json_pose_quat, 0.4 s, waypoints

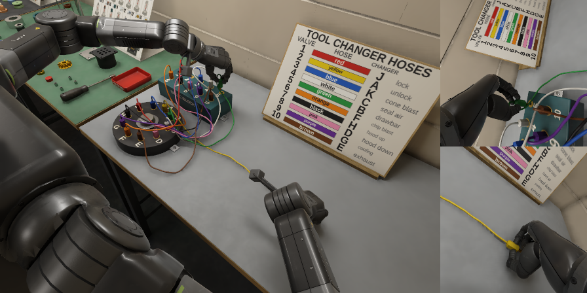R 415 -338 -4, -1 0 -100, 98 -20 -1, 4, tips 17 33 106, 18 59 107, 7 45 62, -10 42 56, -22 42 51. L 633 100 127, 33 16 -93, -68 72 -12, 6, tips 15 -35 124, 24 -58 126, 6 -54 125, -10 -43 56, -22 -42 51. Base. Camera 17 -406 645, 53 43 -73, 64 -77 0
{"right": {"position": [0.415, -0.338, -0.004], "rotation": [0.002, -0.774, -0.633, 0.004], "gripper": 0.004, "thumb": [0.017, 0.033, 0.106], "index": [0.018, 0.059, 0.107], "middle": [0.007, 0.045, 0.062], "ring": [-0.010, 0.042, 0.056], "little": [-0.022, 0.042, 0.051]}, "left": {"position": [0.633, 0.100, 0.127], "rotation": [0.187, -0.374, 0.908, 0.009], "gripper": 0.006, "thumb": [0.015, -0.035, 0.124], "index": [0.024, -0.058, 0.126], "middle": [0.006, -0.054, 0.125], "ring": [-0.010, -0.043, 0.056], "little": [-0.022, -0.042, 0.051]}, "base": [0.000, 0.000, 0.000]}

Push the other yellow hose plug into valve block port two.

{"right": {"position": [0.415, -0.338, -0.005], "gripper": 0.000, "thumb": [0.018, 0.042, 0.101], "index": [0.019, 0.052, 0.104], "middle": [0.007, 0.044, 0.063], "ring": [-0.011, 0.043, 0.056]}, "left": {"position": [0.635, 0.096, 0.119], "rotation": [0.183, -0.372, 0.910, 0.020], "gripper": 0.000, "thumb": [0.017, -0.053, 0.118], "index": [0.022, -0.046, 0.122], "middle": [0.006, -0.046, 0.122], "ring": [-0.010, -0.044, 0.056]}}
